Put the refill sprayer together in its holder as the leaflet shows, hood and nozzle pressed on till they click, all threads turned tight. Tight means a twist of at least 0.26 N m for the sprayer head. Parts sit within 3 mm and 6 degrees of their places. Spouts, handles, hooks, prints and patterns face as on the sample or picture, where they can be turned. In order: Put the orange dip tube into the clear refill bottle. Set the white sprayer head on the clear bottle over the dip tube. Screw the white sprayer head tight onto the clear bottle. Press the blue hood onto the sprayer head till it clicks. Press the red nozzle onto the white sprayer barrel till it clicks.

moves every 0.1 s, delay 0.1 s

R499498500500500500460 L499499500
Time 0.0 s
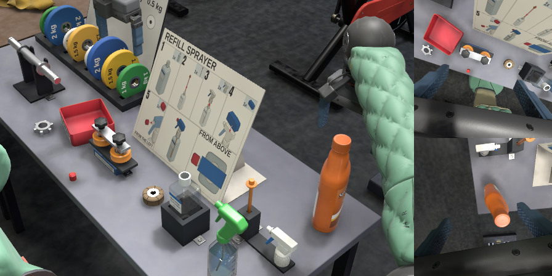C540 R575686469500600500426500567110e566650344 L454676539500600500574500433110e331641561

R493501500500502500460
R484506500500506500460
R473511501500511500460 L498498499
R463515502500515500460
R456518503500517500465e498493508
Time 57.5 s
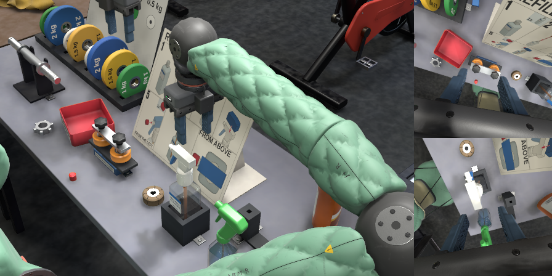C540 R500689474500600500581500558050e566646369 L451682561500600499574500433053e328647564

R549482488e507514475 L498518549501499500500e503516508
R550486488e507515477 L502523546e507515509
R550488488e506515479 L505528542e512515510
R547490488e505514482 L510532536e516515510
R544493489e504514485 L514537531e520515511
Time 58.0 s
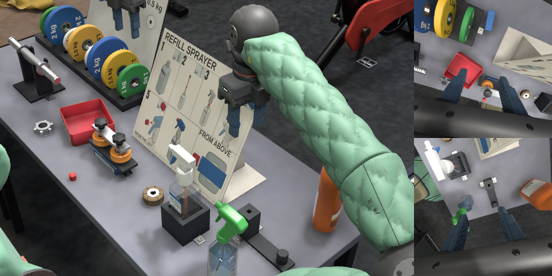C540 R526681469500600500581500558050e569653355 L452695586500600499575500434053e327656568

R534502492e504513490 L518541524e524515511
R521509494 L521543519e526515510
R510507496 L521546515e527516510
L520547512e526517510
L518547509e524517509
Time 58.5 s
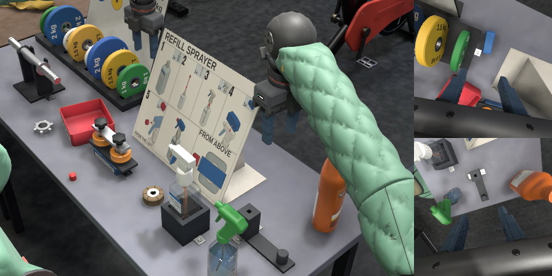C540 R540683466500600500582500558050e570658347 L463719598499600500575500434053e337663572

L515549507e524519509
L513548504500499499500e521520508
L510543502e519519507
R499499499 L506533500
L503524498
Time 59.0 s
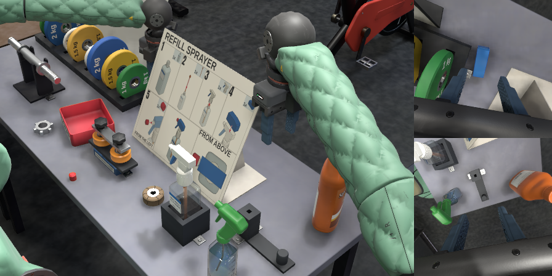C540 R540683466500600500581500558050e571658347 L470745601500600499575500434053e346672576

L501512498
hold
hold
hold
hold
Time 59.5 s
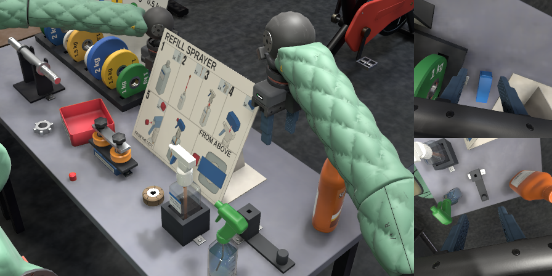C540 R540683466500600500581500558050e571658347 L471749601500600500575500434053e347675577

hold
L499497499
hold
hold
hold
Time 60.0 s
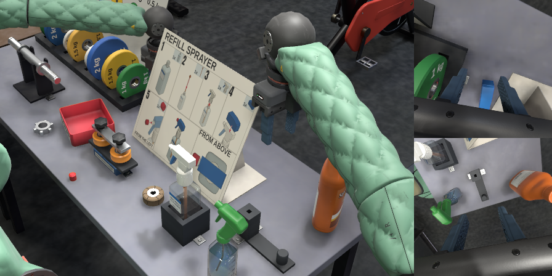C540 R540683466500600500582500558050e571658347 L471749601500600500575500434053e347675577

L495503488497499496496
L491508478494498493500
L488510475493498491500
L490509477493499492500e481515501
L494505486495499495500e493509501
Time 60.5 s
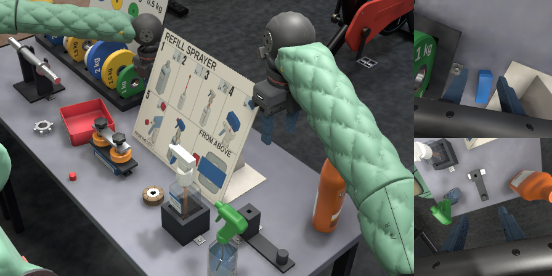C540 R539683466500600500581500558050e571658347 L467753592510599492576487437049e338679577

Le502503501
hold
hold
L496506493
L494513488
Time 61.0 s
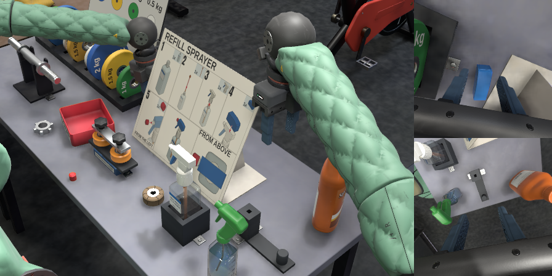C540 R540683466500600500581500558050e571658347 L467754590513598489576483438049e335681577

L493515487
L495512489
L497506493500501500500
L499501497
hold
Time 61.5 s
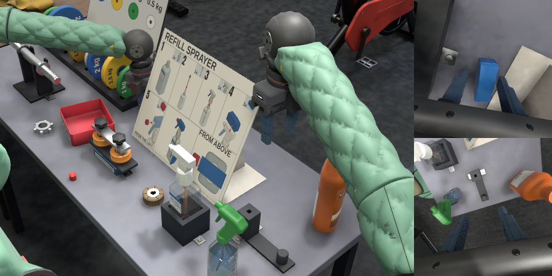C540 R540683466500600500581500558050e571658347 L464761585513598489576483437049e333683577

hold
L499498499500500500460
L499498499500500500460
L500498500500500500460
L500498500500500500472
L500498500
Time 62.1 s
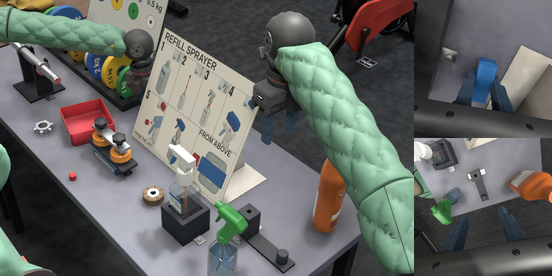C540 R540683466500600500581500558050e571658347 L464760585513599489576483437025e333683577

L501490503
L501479508
L499466513e506490499
L496457515501500500500e503484497
L490451514502500501500
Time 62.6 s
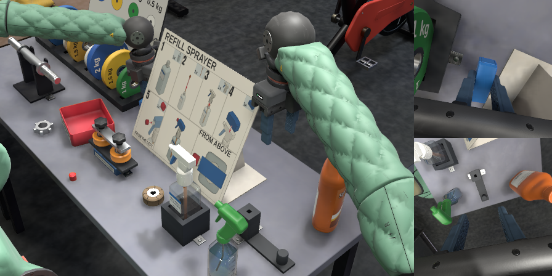C540 R540683466500600500581500558050e571658347 L464750589513598489576483437026e332681577

L483448510502500503500
L479449497503500504500
L478451483503500503500e489483493
L478457470503500503500e488482492
L479462463502499503500e489484492
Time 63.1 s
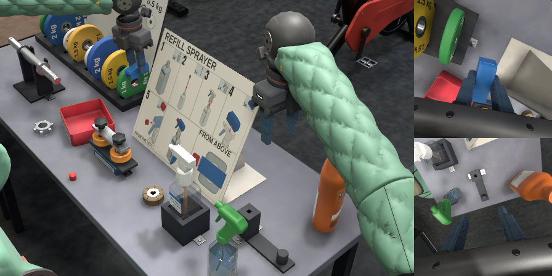C540 R539683466500600500581500558050e571658347 L455724588509599494576489436026e325672573

L480467459502495504500e491486493
L480469457501490504500e492486493
L481469454501486504500e494485493
L484471453501484504500e498481492
L491473451502483504500
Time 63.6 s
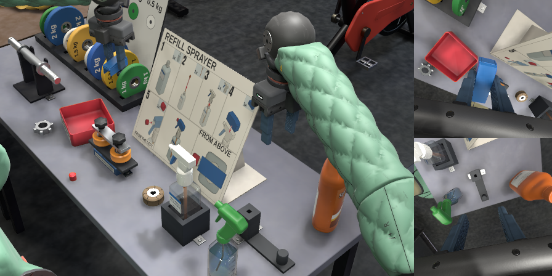C540 R539683466500600500582500558050e571658347 L444707566503600498586496449026e317663568

L498476448502483503500
R500499499 L508482447501483502500e521474495
L516488449500483501500e529473496
L525492449499483500500e537472496
L530496451499483499500e543473496
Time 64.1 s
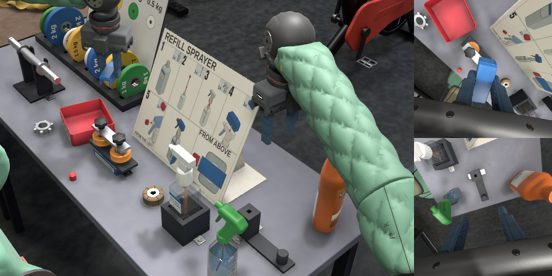C540 R540683466500600500582500558050e571658348 L447698539499600501598501479026e323650564

L532499452500483500500e547472494
L533500453500483500500e549472492
L532500454500483499500e549475490
L533499453500483499500e550474487
L532499455499483499500e550475484
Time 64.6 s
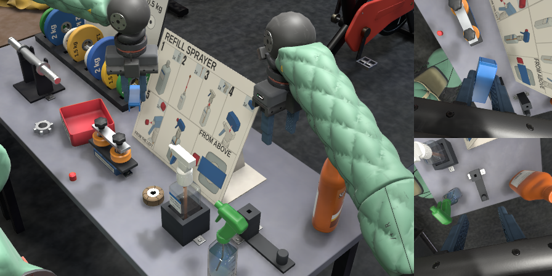C540 R540683466500600500581500558050e571658348 L465698514499600501599501511026e346634559

L533499455499483499500e550476482
L532500455500483499500e551478480
L531500455500484499500e550480477
L531499456500484499500e548481474
L529499459500485499500e546483474
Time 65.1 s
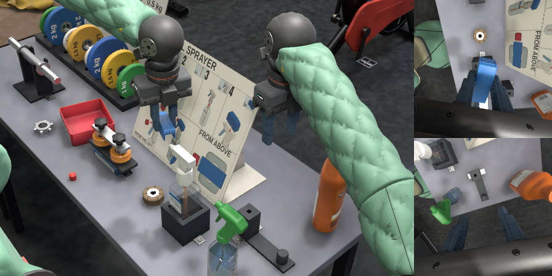C540 R540683466500600500581500558050e571658348 L483698489499600501591501541026e371619547

L523499466500487499500e538488478
L516499476499491500500e529493484
L507499488499496500500
hold
hold
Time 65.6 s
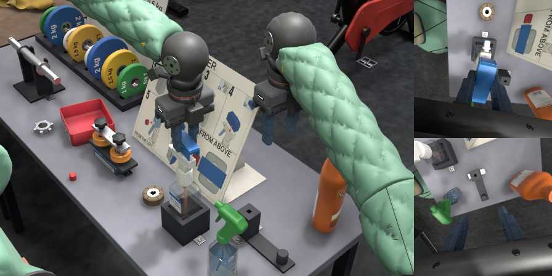C540 R540683466500600500581500558050e570658348 L493698476499600501583501556026e387611535

hold
hold
hold
L499499500500477499500
L498499500501455499500e499477474
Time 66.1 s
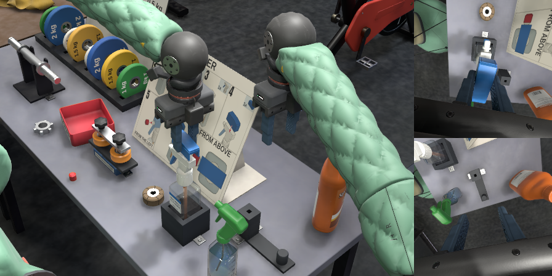C540 R540683466500600500582500558050e570658348 L493698476499600500580501559026e387611535

L498498499501448500500e498471465
L498498499501447500500
L499499500501447499500e500474461
L499499501501447499500
L498498501501446499500e503475454
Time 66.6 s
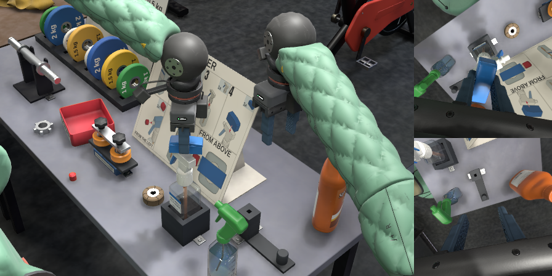C540 R540683466500600500582500558050e570658348 L493699476499600501495499600026e383596517

L498498500500446500500e505476451
L498498499501446500500
L499499500501447500500
L499499500501447499500e511485447
L498499501501447499500
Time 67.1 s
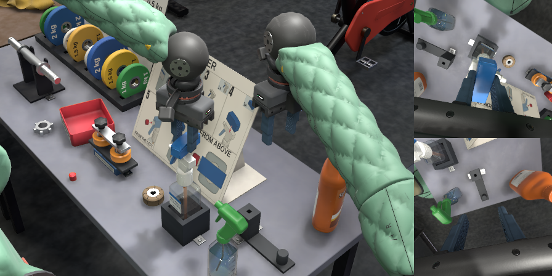C540 R540683466500600500582500558050e571658348 L493699476499600501413498549026e383583489

L498498500501449500500e511494464
L498498500500451500500e510500490
L498499501500452500500e509502500
L498499501500452500500e508502504
L498499499501464500500e508503507
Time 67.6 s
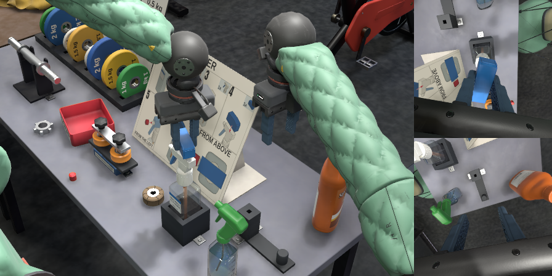C540 R540683466500600500581500558050e571658349 L493698476498600500409499458025e384579473

L499499499501483500500
L499499499500496500500
hold
hold
hold
hold
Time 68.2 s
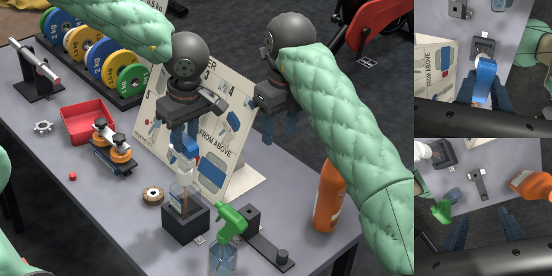C540 R540683466500600500582500558050e571658348 L493698476498600500422499438025e384579474

L497499500
hold
hold
L498499501
L498502501501500500500e510504507
L499505501502500500500e512505510
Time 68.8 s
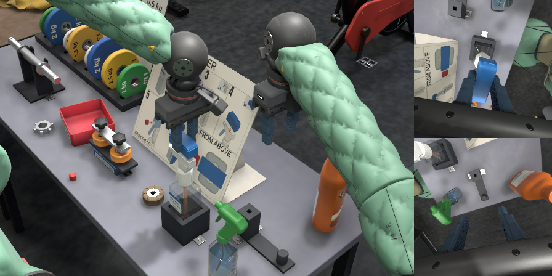C540 R540683466500600500581500558050e571658348 L493699476498600500422499438025e384579474

L499507500e513506512
L498507500e512507515
L498510500500501500500e512509522
L498511500e513511526
L499508500500500500500e511508519
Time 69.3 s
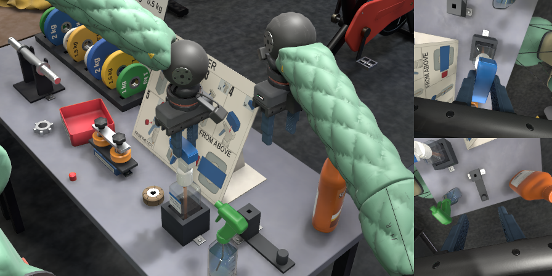C540 R540683466500600500581500558050e571658348 L493703476498600502422500438026e386581480

hold
hold
L498498499
hold
hold
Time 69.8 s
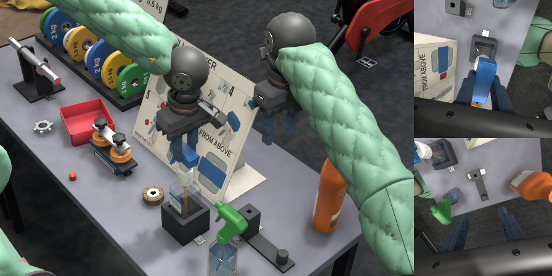C540 R540683466500600500581500558050e571658348 L493705476497600502422500438025e387582484

hold
L498502500499500499500e506506513
L498504500498500498500e504508523
L498506501498500498500e506509523
L498507501e509509519
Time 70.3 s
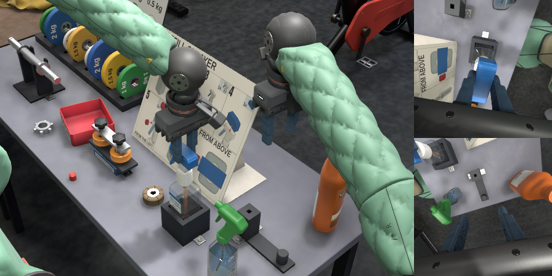C540 R540683466500600500582500558050e571658348 L493707476499600501422500438025e386583488

L498507500e511509517
L499509500e512509516
L498512500e513510516
L498515501e513511515
L498516501
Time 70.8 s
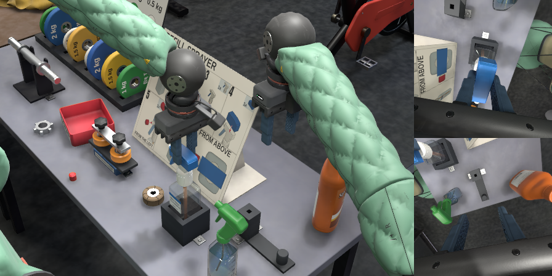C540 R540683466500600500581500558050e571658348 L493708476500600500422500438025e386586496

hold
hold
L498509500e510509514
L498504500e506512523
L498499501e504509518
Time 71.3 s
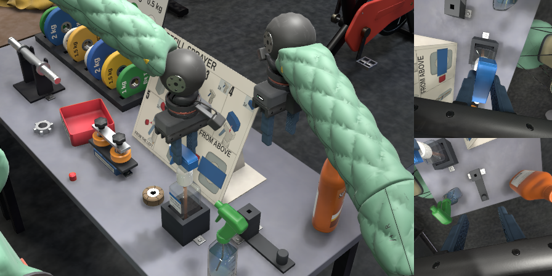C540 R540683466500600500581500558050e571658348 L493708476500600501422500438025e386588499

L497496500
L497495499
hold
hold
hold
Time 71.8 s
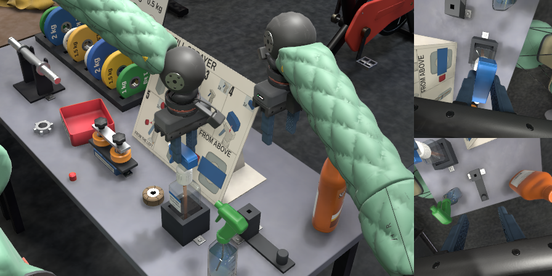C540 R540683466500600500582500558050e570658348 L493707476500600500422500438025e385589503

L499502501
L499505501
hold
hold
L498501500500500500515
hold
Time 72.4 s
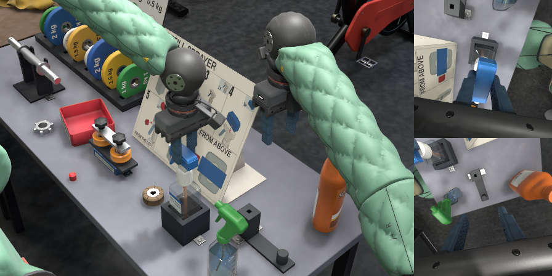C540 R540683466500600500581500558050e571658348 L493708476500600500422500438025e386589503

hold
hold
L498497499
L498489499
L499478500
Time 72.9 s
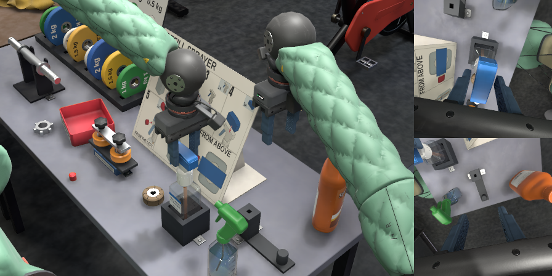C540 R540683466500600500581500558050e571658348 L493708476499600500422499438040e386589503

L498465500500501499500e490508521
L494456502499502499500e483510528
L481461511497504499500e473509526
L468476516497505499500e466515535
L461499519497505499500e467526548
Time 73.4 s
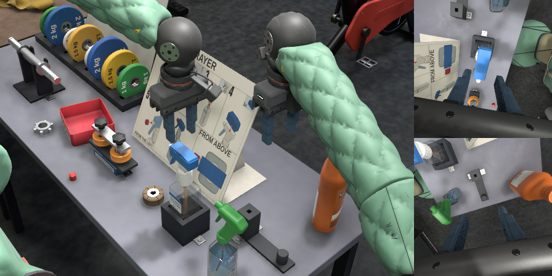C540 R540683466500600500581500558050e571658348 L490691478501600498420499440040e374591511

L460519522496504499500
L461530522496504499500
L462533520497505499500
L462533519497505499500e473538544
L461532519497505498500e470543546
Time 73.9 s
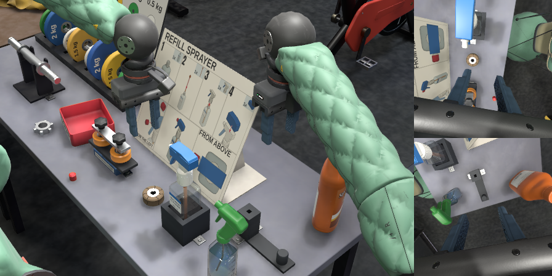C540 R540683466500600500582500558050e571658348 L469700490503600491415498448040e354603531

L460533522497505498500e468539536
R498498500500500500500 L461533521497504499500e467536529
L461533520497504499500e466550536
R499499499 L462532519497505498500e463554534
L461534521497505498500
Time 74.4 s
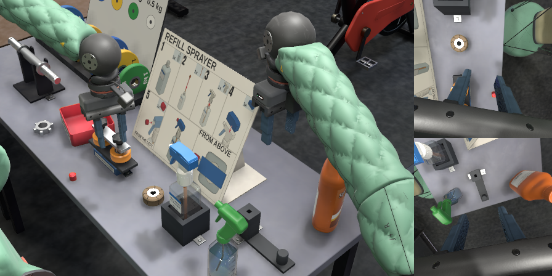C540 R540683466500600500582500558050e571658347 L449719500505599485411498455040e334626551

L461534521497504498500
L462532520498504498500
L462532519498505499500
L465533518497505499500e459561511
L469533517497504498500e460573511
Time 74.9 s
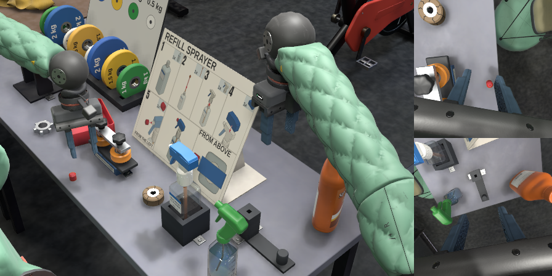C540 R539683466500600500582500558050e571658347 L428737512507598479407499464040e308652560

L478530513498503498500e472562508
L487523506499502499500e487539505
L494513501e498518503
Le503505502
hold
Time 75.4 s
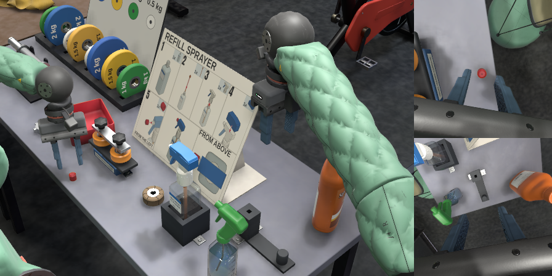C540 R539683466500600500582500558050e571658348 L418752517508596475405500469040e293679563

hold
hold
hold
L501499499
L502498498
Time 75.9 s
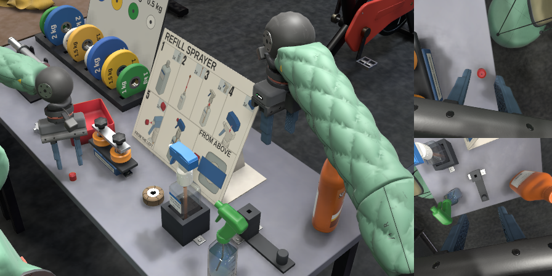C540 R539683466500600500581500558050e571658348 L418752517508596475405500468040e293679563

hold
hold
hold
L499510499e504510505
L499521499501501500500e506518508
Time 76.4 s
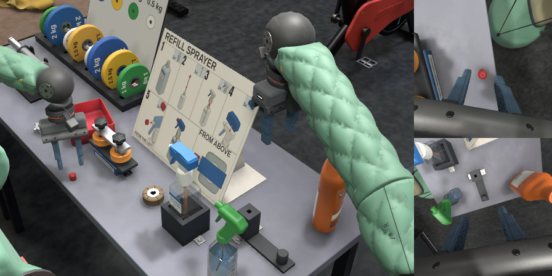C540 R539683466500600500582500558050e571658348 L419751517508597475405500469040e294679563

L499524499
L499520498
L499511498
hold
hold
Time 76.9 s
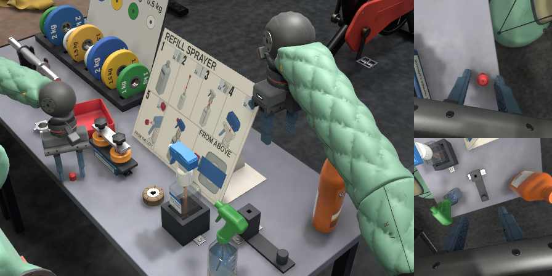C540 R539683466500600500582500558050e571658348 L418762517508597476405500469040e295685565

hold
L500499499500500500460
hold
hold
hold
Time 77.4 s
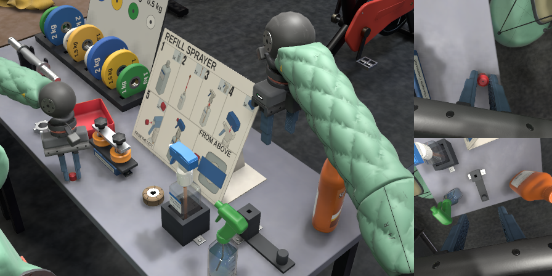C540 R539683466500600500582500558050e571658348 L418762517508597476405500469017e295685565

L500497499
L500489499499502499500
L502481498497504498500
L506476496494507495500
L510474493492511492500
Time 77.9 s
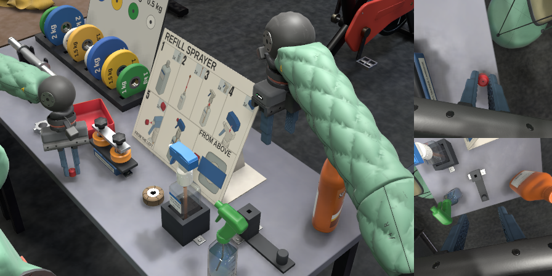C540 R539683466500600500582500558050e571658348 L419757516509596472404501473017e294685565

L514474492491512490500
L517475492490512489500e506497502
L518476491490512488500
L519476490491512488500
L519477490492512488500
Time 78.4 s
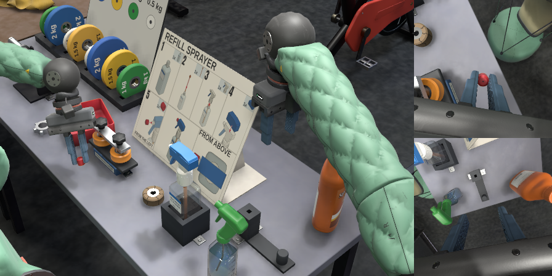C540 R539683466500600500582500558050e571659348 L427744513519587454402518494017e294685564

L519477490492512487500
L519478490491511487500
L519478491491510487500
L520477491492510486500
L519478490493509486500
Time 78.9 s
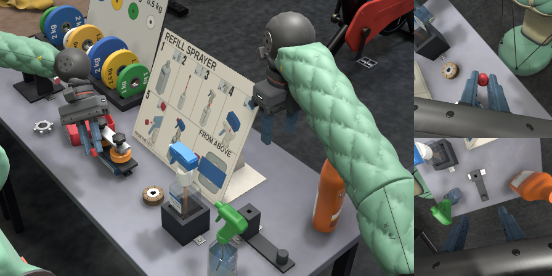C540 R539683466500600500582500558050e571658348 L438732508526573437409541510017e300686567

L521478490493509485500e517501508
L521480490492508485500
L522480490492508484500
L522482490493507484500
L522483490494507484500
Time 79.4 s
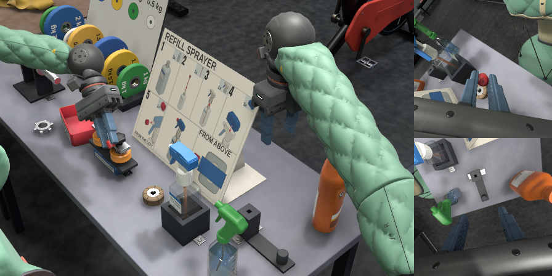C540 R540683466500600500582500558050e571658348 L450722503532555423426566516017e308688571

L523483490494506484500
L524484490493506483500
L524486489493505482500
L524488490493504483500
L525488489494504483500e530519509
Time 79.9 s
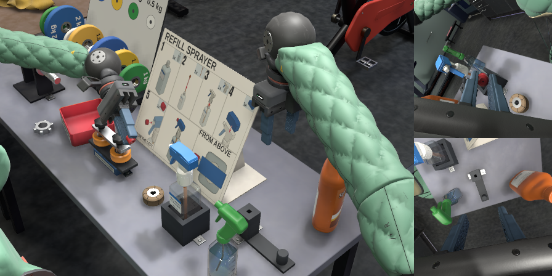C540 R540683466500600500582500558050e571658348 L463714498538534414452587514017e319695576

L525489489494504482500e529522509
L525490489494503482500
L524491488494502482500
L523491487494501483500
L520491487494500484500
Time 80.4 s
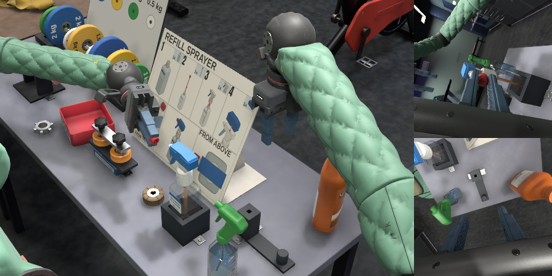C540 R540683466500600500582500558050e571658347 L477709492540512409484599506017e333707580

L515494487495500486500
L508496492497500492500
L502498496
hold
hold
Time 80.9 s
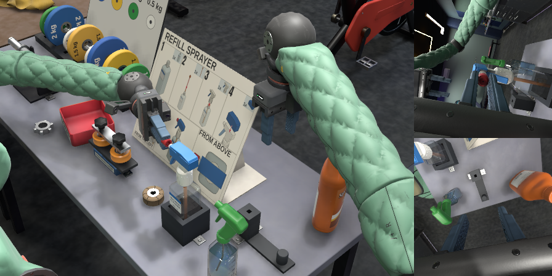C540 R540683466500600500581500558050e571658347 L483707488540500409500600500017e342718581

hold
hold
hold
L498499500
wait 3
L500499498500501499500
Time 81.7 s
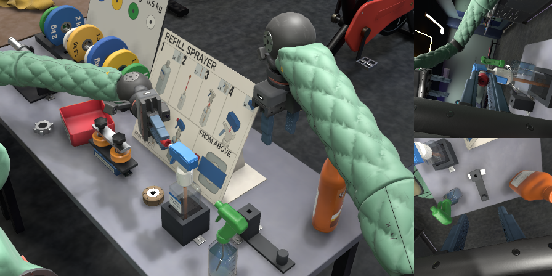C540 R540683466500600500582500558050e571658347 L482707488540500409500600500017e342718581

L501498496
L502498496
L502499496
L501499496
L501498496
